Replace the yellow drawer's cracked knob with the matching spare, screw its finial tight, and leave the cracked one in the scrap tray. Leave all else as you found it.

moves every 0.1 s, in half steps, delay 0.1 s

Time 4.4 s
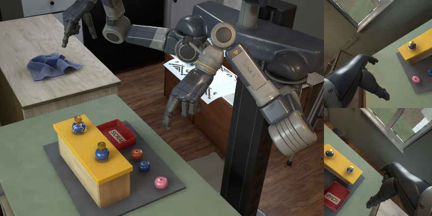C533 R434643564500600500425500433072t515488623i515605624m506544575r490539569l479538561e460655624 L520658476500600500575500567096t515512623i523394624m506394625r490460566l478461560e588652453

R504508489500506500500t500512502i500483502e501500502 L488504505500504500500t500488501i501515501m500512500e497498500
R503518479498512501500t500511501i500484501e501498504 L474510507500508500500t500488501i500514500m500512500e501490502
R503526470498520501500t500511500i500489500e502494506 L461514510498514501500t500488500i500504500m500511500e507480502
R504534462500524500500t500509500i500489500e502494499 L450518512500520503500t500495500i500503500m500505500e500482503
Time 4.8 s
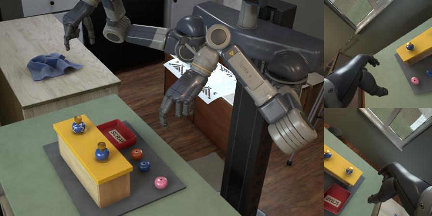C533 R435646561500600500421500439051t515499625i515588626m506544574r490540566l478539560e460655625 L515659477500600500578500563078t515500624i524410625m506406625r490460566l478461560e588651454

R506538458500526500500t500510500i500490500e497496487 L438520514501522502500t500499500i500501500m501500500e476498505
R504540454500528500500t500511500i500496500e496496480 L432524517500524500500t500494500i500506500m500502500l501500499e460512506
R504542454500528500500t500509500i500497500e495494476 L429528517500526500500t500498500i500501500m500502500l501500500
R506542455500528500500t500499500i500496500e493498471 L428528518501526502500t500493500i500503500m500504500
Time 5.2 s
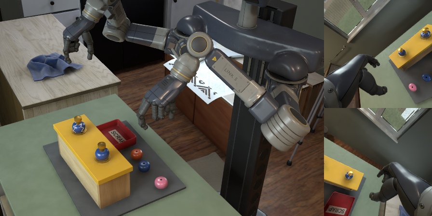C533 R435655551500600500410500457034t515511625i515579626m506544574r490540566l478539560e460654623 L501665481501600500588499548068t515494624i524413625m506410625r490460566l479461559e583650455

R506542455498530501500t500511499i501483497m500500498r500500498l501500498e494496466 L428526518500526503500t500501500i500498500m500501500
R506542455498530501500t500503500i500499500m501500500r500500499l501500500e495490464 L429526517498526501500
R504544456500528500500i500504500m500500501r500500501e495488461 L431530518498526501500e448534519
R504544456500528500500m500500501r500500501l500500501e497488460 L431532518500526503500
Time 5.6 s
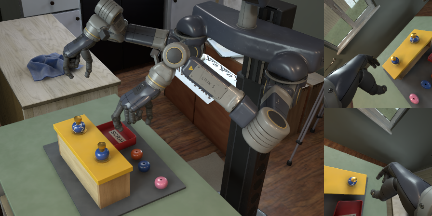C533 R436665541500600500402500478024t515518625i516571625m507543573r490540565l479539559e459652616 L484671484501600500596499529067t515494624i524412625m506412625r490460566l479461559e572654458

R504546456500528500500t500499500e500480460 L429532517501526502500
R505546461500528500500e503474460 L434532516500526500500
R505544466500528500500e503480460 L442534516500524503500
R503542470498526501500e503486460 L451536514500522503500
